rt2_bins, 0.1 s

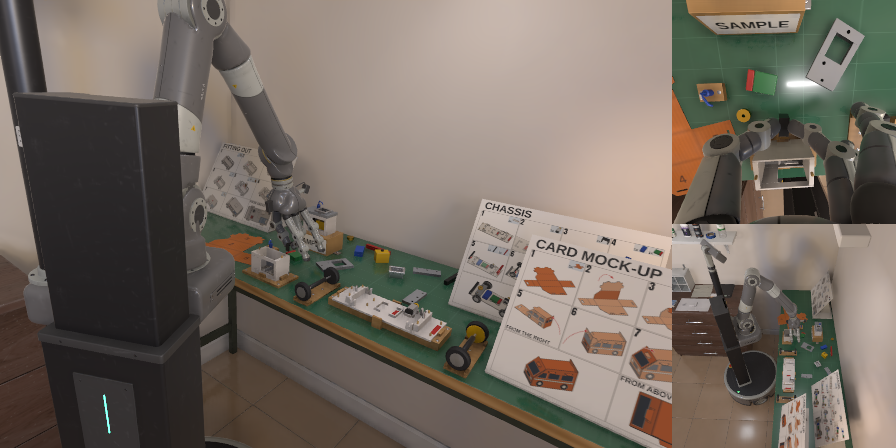R 455 -135 84, 14 -11 -98, -50 -86 3, 8, tips 0 -17 175, 30 96 176, 0 14 177, -30 95 176. Base. Camera -641 -450 539, 93 15 -33, 19 -98 7

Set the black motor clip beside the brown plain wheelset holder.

0 125 108 135 125 121 136 255 128 128 128 128 128 128 128 128 128 128 128 128 128 128 128
